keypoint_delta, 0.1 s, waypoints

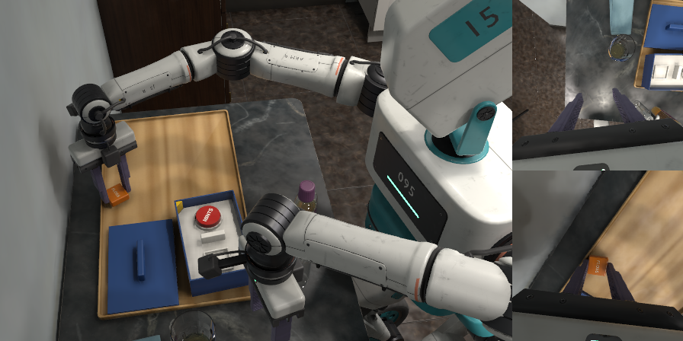R -316 1016 866, 0 100 0, 80 0 60, 43. L 20 850 450, 0 100 0, -38 0 92, 70. Base. Camera 1047, 0 74 67, 100 0 0

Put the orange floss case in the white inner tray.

R530462475509500506493500495 L500500500500500500500500500 B501500500
